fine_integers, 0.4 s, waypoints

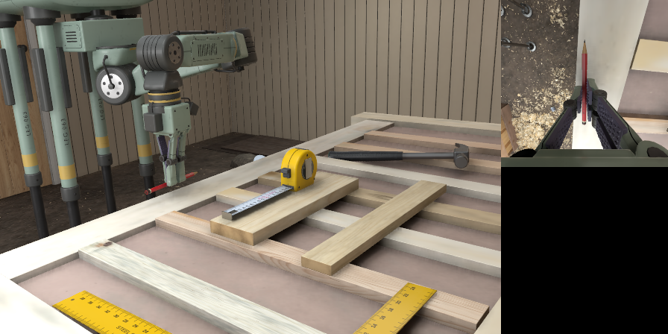R 670 -208 80, 0 0 -100, 100 9 0, 6. Camera 1464 -842 385, -64 71 -28, 75 66 -6
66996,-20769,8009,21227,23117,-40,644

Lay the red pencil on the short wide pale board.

74039,-21296,12803,21227,22556,591,44
